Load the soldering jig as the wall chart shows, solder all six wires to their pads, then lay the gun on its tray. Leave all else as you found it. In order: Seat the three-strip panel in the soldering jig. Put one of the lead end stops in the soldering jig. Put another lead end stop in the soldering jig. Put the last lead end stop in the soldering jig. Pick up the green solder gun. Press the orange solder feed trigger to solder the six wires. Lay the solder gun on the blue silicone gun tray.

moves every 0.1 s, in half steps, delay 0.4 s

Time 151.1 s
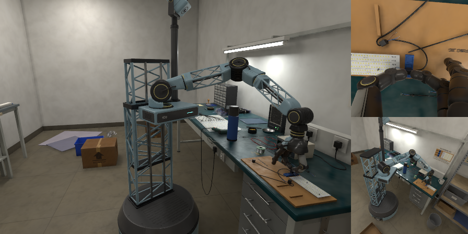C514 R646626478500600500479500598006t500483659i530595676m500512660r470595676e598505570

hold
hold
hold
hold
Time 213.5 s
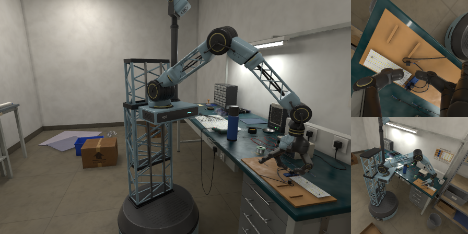C514 R633617460500600500429500571024t500475658i530625657m500523660r470624657e554471494

hold
hold
hold
hold
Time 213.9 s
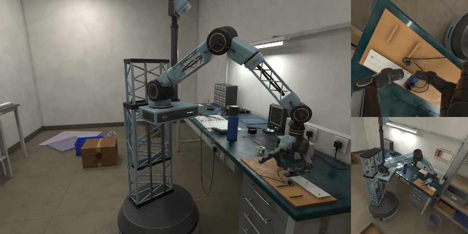C514 R633617460500600500429500571024t500475658i530625657m500523660r470624657e554471494

hold
hold
hold
hold
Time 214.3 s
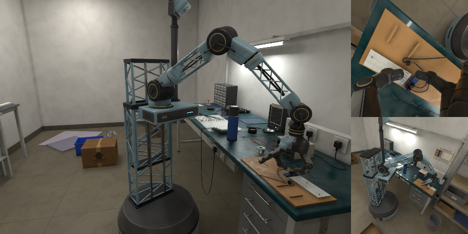C514 R633617460500600500429500571024t500475658i530625657m500523660r470624657e554471494

hold
hold
hold
hold
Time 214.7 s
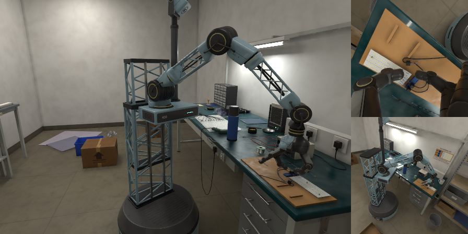C514 R633617460500600500429500571024t500475658i530625657m500523660r470624657e554471494

hold
hold
hold
hold
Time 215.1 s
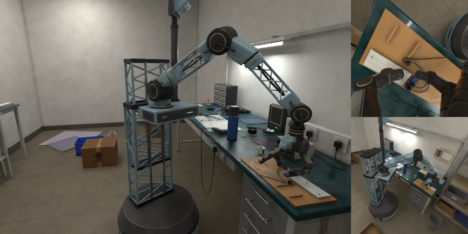C514 R633617460500600500429500571024t500475658i530625657m500523660r470624657e554471494

hold
hold
hold
hold
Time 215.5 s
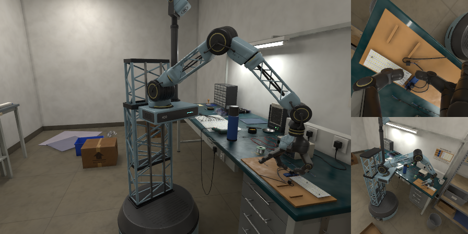C514 R633617460500600500429500571024t500475658i530625657m500523660r470624657e554471494

hold
hold
hold
hold
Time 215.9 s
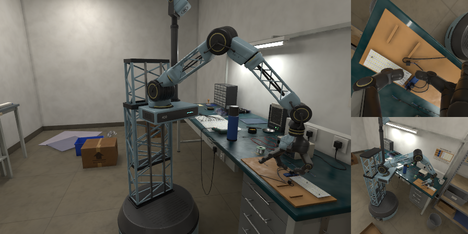C514 R633617460500600500429500571024t500475658i530625657m500523660r470624657e554471494

hold
hold
hold
hold
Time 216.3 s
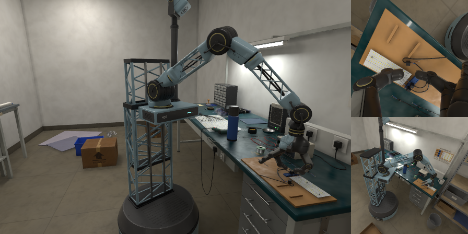C514 R633617460500600500429500571024t500475658i530625657m500523660r470624657e554471494

hold
hold
hold
hold
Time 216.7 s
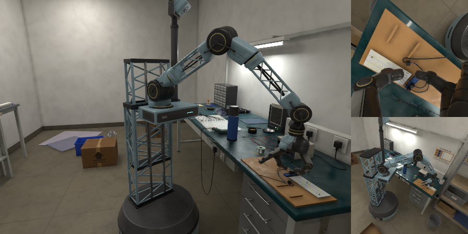C514 R633617460500600500429500571024t500475658i530625657m500523660r470624657e554471494

hold
hold
hold
hold
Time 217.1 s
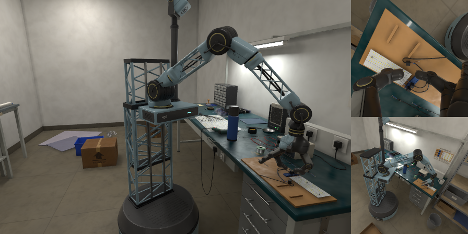C514 R633617460500600500429500571024t500475658i530625657m500523660r470624657e554471494

hold
hold
hold
hold
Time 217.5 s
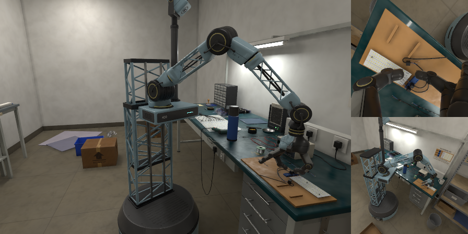C514 R633617460500600500429500571024t500475658i530625657m500523660r470624657e554471494

hold
hold
hold
hold
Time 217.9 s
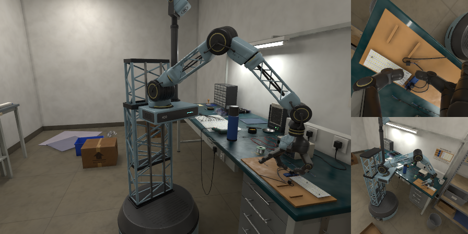C514 R633617460500600500429500571024t500475658i530625657m500523660r470624657e554471494

hold
hold
R500502500
R501514498500502500500
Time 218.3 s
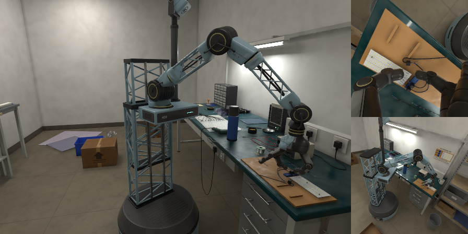C514 R633617460500600500429500571024t500475658i530625657m500523660r470624657e554471494

R501530498
R501544498500502500500
R500550500500502500500
R500542500
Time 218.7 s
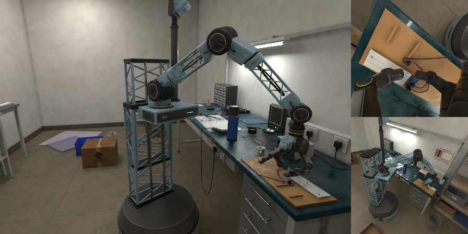C514 R633618460500600500430500571024t500475658i530625657m500523660r470624657e554472494

R498532501
hold
R500504500
hold
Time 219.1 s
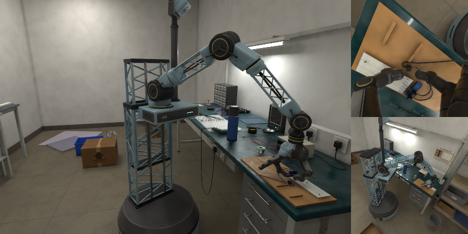C514 R633628459500600500431500572024t500475658i530625657m500523660r470624657e557478492

hold
hold
hold
hold
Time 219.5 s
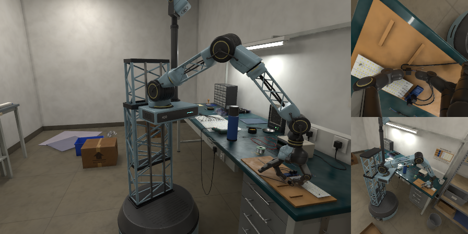C514 R633630459500600500431500572024t500475658i530625657m500523660r470624657e558479492

hold
hold
Rt500504500m500496500
Rt500505500m500495500
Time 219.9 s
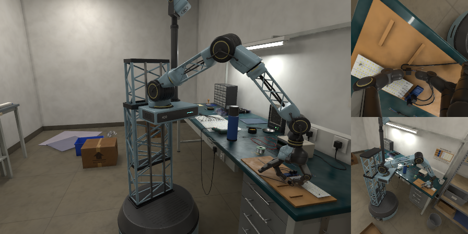C514 R633630459500600500431500572024t500475658i530625657m500523660r470624657e558479492

Rm500495500
Rt500504500m500495500
Rt500503500m500495500
Rt500504500m500496500
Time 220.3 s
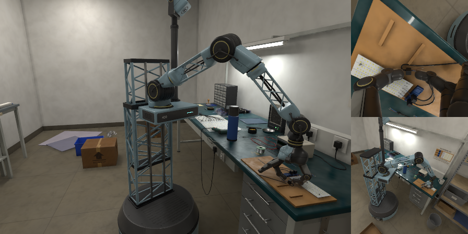C514 R633630459500600500431500572019t500478658i530625657m500520660r470624657e558479492

Rt500504499
Rt500502498i500499501m500496498r500499501
Rt500502498i500494505m500495497r500495504
Rt500502498i500493506m500494497r500494505
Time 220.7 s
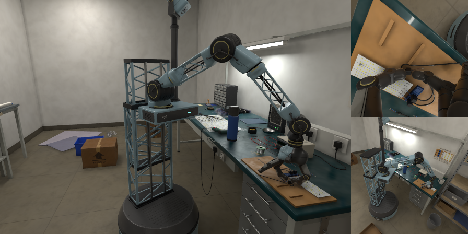C514 R633630459500600500431500572010t500481659i530625657m500514660r470624657e558479492

Ri500492506r500493506
Rt500503499i500492506m500494498r500493505
Rt500504498i500492506r500492506
Ri500492505m500493497r500492505
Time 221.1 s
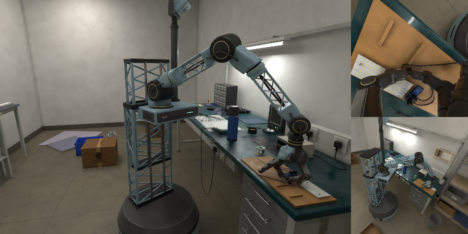C514 R633630459500600500431500572007t500483658i530620660m500513659r470621660e558479492

Ri500492505r500492505
Rt500504498i500492505m500494497r500492505
Rt500503499i500492505m500495498r500492505
Ri500493504m500496498r500493504
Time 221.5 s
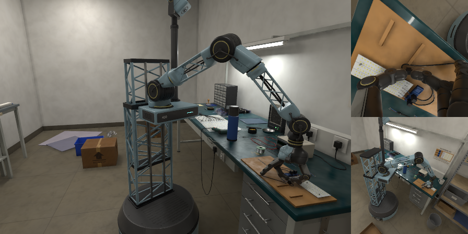C514 R633630459500600500431500572006t500483658i530611667m500512660r470612667e558479492

Ri500497501r500496502
Ri500501499r500501500
Rt500502499i500505497m500497499r500504498
Ri500506497r500505497
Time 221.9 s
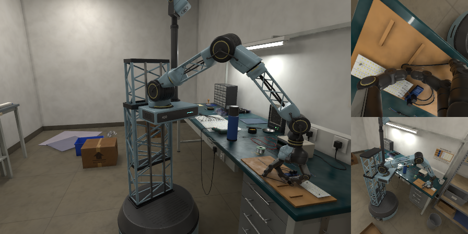C514 R633630459500600500431500572006t500483658i530602673m500512660r470602672e558479492

Ri500505497r500504497
Ri500504498r500504498
Ri500504498r500504498
Rr500503498
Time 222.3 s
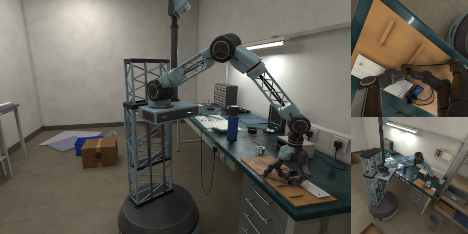C514 R633630459500600500431500572007t500483658i530604671m500512660r470604671e558479492

Ri500502498r500502499
R500492500t500504498i500502499m500494497r500502499
R500476500t500507496i500498501m500489494r500498501
R499462502500510500500t500509495i500493504m500486492r500495503
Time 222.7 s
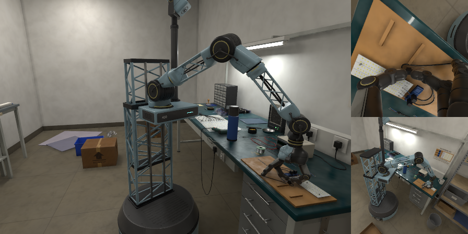C514 R633630459500600500431500572007t500483658i530610669m500512660r470609669e558479492

R495458506500526500500r500493504
R494464508500546500500t500510495i500492505r500492505
R495470512501560502500i500492504m500486492r500492504
R492478517501570502500i500493504r500493503
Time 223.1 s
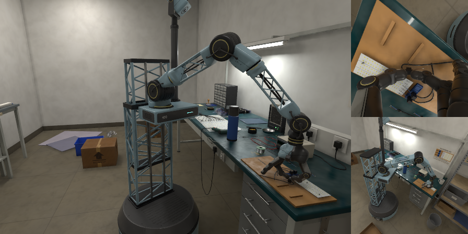C514 R633625460500600500433500574006t500483658i530608669m500512660r470608669e557476493

R491482519501574502500
R492486521500578500500i500497501r500496502e519476551
R496488522500578500500
R497492524501578502500
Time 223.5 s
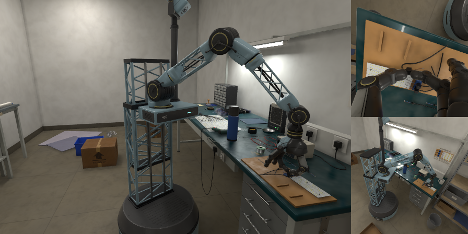C514 R631619463500600500475500597006t500483659i530598675m500512660r470598675e557470500

R496496522501578502500
R498498521501578502500
R500498521498578501500
R500498521498578501500
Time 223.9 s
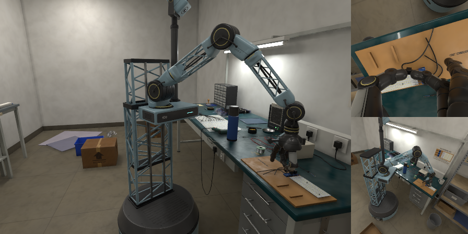C514 R630617467500600500526500596006t500483659i530595676m500512660r470595676e561465510

R500500523500580500500e525496551
R502500522500580500500e525500551
R504500520500578500500e525502549
R504500520500578500500
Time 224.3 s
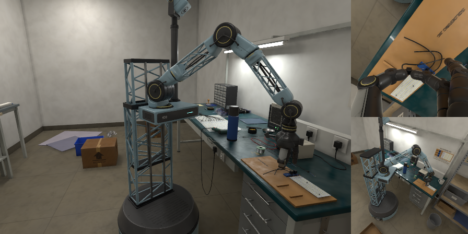C514 R630616471500600500576501565006t500483659i530595676m500512660r470595676e566464519

R504500522500578500500
R506500521500578500500
R508500521500578500500
R512500519500580500500
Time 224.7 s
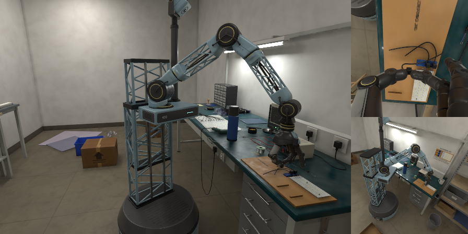C514 R631616476500600500599500511006t500483659i530595676m500512660r470595676e571464530

R516502518500580500500e527518550
R520502511500578500500e529526548
R523506500500578500500e530532537
R522506489500574500500e526534526
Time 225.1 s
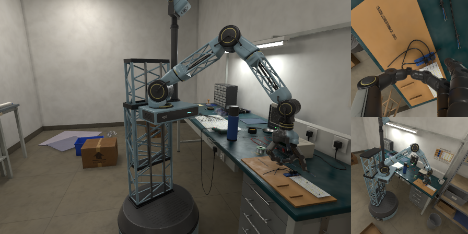C514 R633616480500600500588500453006t500483659i530595676m500512660r470595676e576465539

R518510484500568500500e526534517
R517518480499552498500e523536506
R512530478499536498500
R507536481500520500500
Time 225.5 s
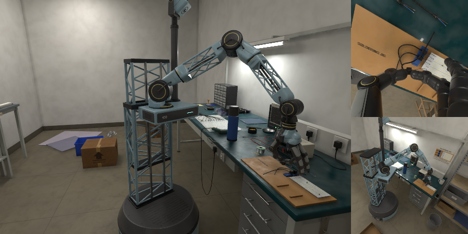C514 R637617481499600500548500412006t500483659i530595676m500512660r470595676e582472548

R503534489
R501524496
hold
hold
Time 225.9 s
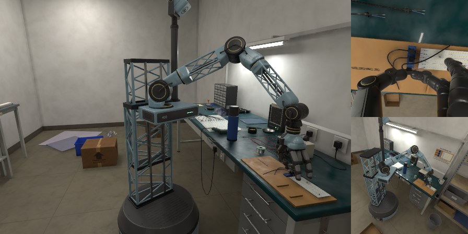C514 R640623477499600500520500402006t500483659i530595676m500512660r470595676e586480547

R499500502
hold
hold
hold
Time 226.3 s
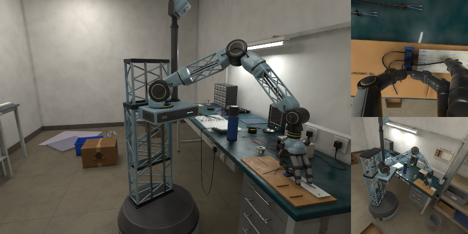C514 R640626476499600500520500402006t500483659i530595676m500512660r470595676e587482546

hold
hold
Rt500510494i500508496r500509495
R500500500500502500500i500509495
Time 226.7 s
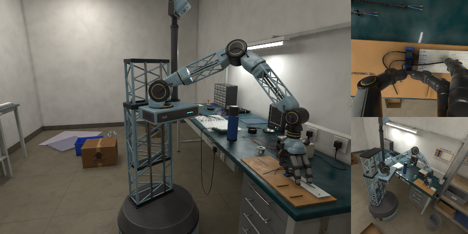C514 R640626476499600500520500402006t500483659i530595676m500512660r470595676e587482546

Ri500509495r500509495
Ri500509495r500509495
Ri500509495r500509495
Ri500509494r500509494
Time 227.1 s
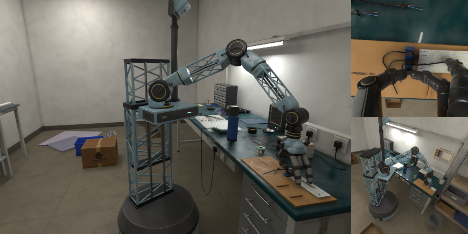C514 R640626476499600500520500402006t500483659i530601673m500512660r470601673e587482547

Ri500508494r500508494
Ri500508494r500508494
hold
hold
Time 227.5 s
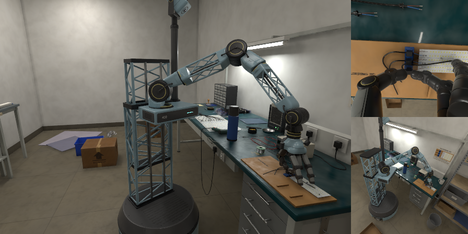C514 R640626476499600500520500402006t500483659i530611667m500512660r470611667e587482547

hold
hold
hold
hold
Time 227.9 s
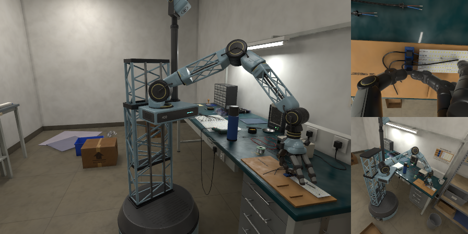C514 R640626476499600500520500402006t500483659i530619661m500512660r470618662e587482547

hold
hold
hold
hold
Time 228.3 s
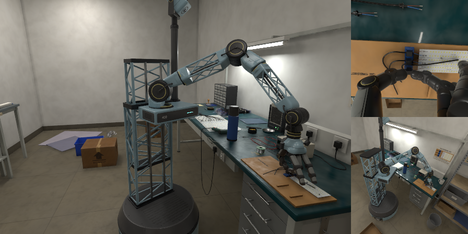C514 R640626476499600500520500402006t500483659i530619661m500512660r470619662e587482547

hold
hold
hold
hold
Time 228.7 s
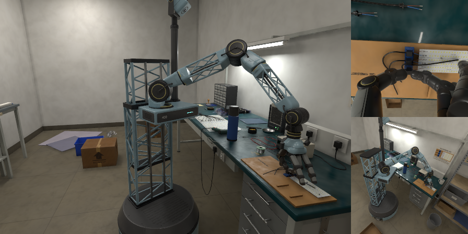C514 R640626476499600500520500402006t500483659i530619661m500512660r470619662e587482547

hold
hold
hold
hold
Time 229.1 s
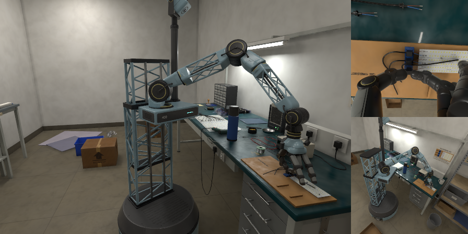C514 R640626476499600500520500402006t500483659i530619661m500512660r470619662e587482547

hold
hold
hold
hold
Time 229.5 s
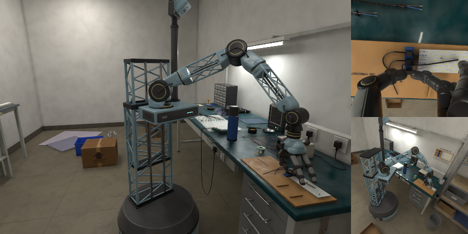C514 R640626476499600500520500402006t500483659i530619661m500512660r470619662e587482547

hold
hold
hold
hold
